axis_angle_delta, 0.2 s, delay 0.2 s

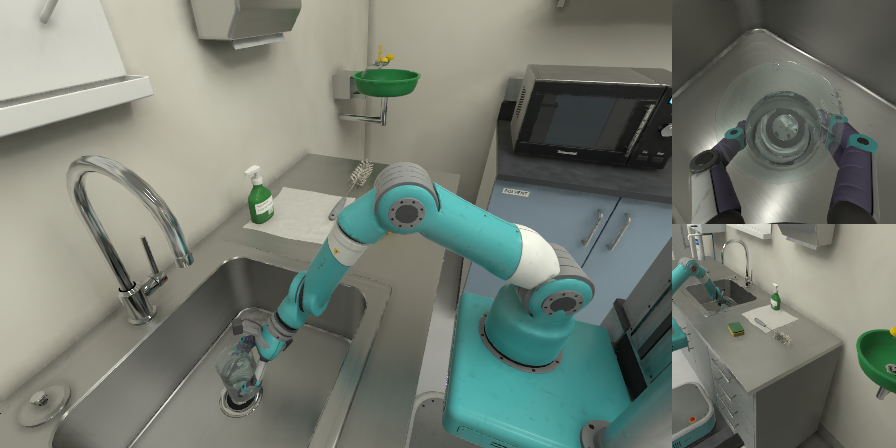R 564 240 818, 50 51 -70, 68 -73 -5, 62, tips 0 -40 122, 10 37 123, -10 36 123. Camera 235 493 1429, 33 -76 -57, -92 -38 -2

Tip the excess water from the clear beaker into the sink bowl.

position: -2.3 0.0 3.2; rotation: 0.01 1.00 0.00 13.8; gripper: 4.8; thumb: 0.0 2.4 -0.4; index: 0.0 -2.0 -0.3; middle: 0.0 -2.0 -0.3
